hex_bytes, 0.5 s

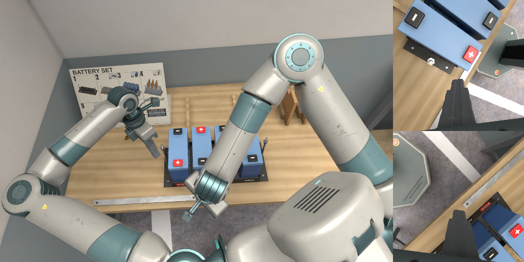R -37 853 283, -15 97 17, -66 -23 71, 0. L -196 835 455, 20 97 -16, 65 -26 -71, 0. Base. Camera 1072, -5 84 55, 100 6 0

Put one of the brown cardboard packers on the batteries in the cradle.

4288CF810858804B43FFF800800800800800800FFF800800800
